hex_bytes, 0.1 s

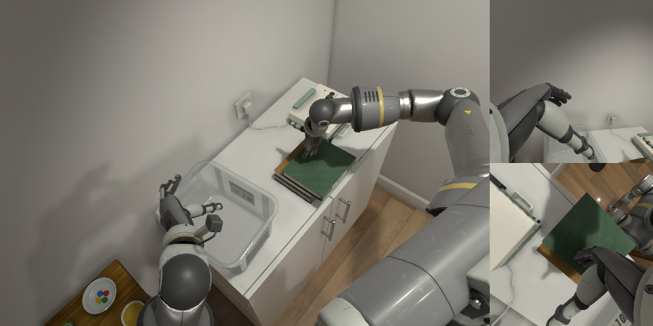R 71 835 676, -59 59 55, 43 81 -40, 81, tips 12 -20 98, 18 97 100, 4 97 101, -11 97 98, -24 93 82. L -163 533 315, 31 60 73, 82 22 -53, 81, tips 13 10 103, 18 -89 104, 3 -89 105, -11 -90 102, -24 -88 86. Camera 1798, -11 81 58, 99 13 0

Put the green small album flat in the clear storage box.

7ED8AA71B82280B8050008008178058007D58098007D38038007D48037FE7E580E801801801800800800000800800800800800800800800800800800800800800800
